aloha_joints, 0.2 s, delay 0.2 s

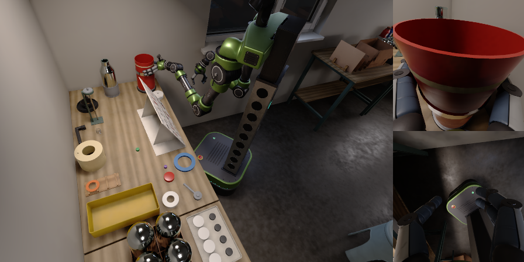R joints 1 -8 133 32 -98 137, 410 -170 37, 0 0 -100, -59 -81 0, 64, tips 0 -41 146, 12 40 147, -12 40 147. L joints -24 15 101 -31 -39 126, 717 102 182, 80 57 -21, 58 -82 0, 126, tips 0 78 144, 12 -77 145, -12 -78 144. Torso joints 447. Base. Camera -206 1133 1041, 27 -62 -74, -86 -50 11
[-0.422, 0.256, 1.758, -0.534, -0.678, 2.195, 1.00, 0.000, 0.078, 0.144, 0.012, -0.077, 0.145, -0.012, -0.078, 0.144, 0.020, -0.134, 2.327, 0.562, -1.718, 2.400, 0.50, 0.000, -0.041, 0.146, 0.012, 0.040, 0.147, -0.012, 0.040, 0.147, 0.447, 0.000, 0.000, 0.000]

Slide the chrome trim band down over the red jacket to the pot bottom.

[-0.417, 0.211, 1.565, -0.741, -0.484, 2.445, 0.98, 0.000, 0.073, 0.146, 0.012, -0.073, 0.147, -0.012, -0.075, 0.145, 0.020, -0.133, 2.326, 0.562, -1.718, 2.400, 0.51, 0.000, -0.041, 0.146, 0.012, 0.040, 0.147, -0.012, 0.040, 0.147, 0.447, 0.000, 0.000, 0.000]
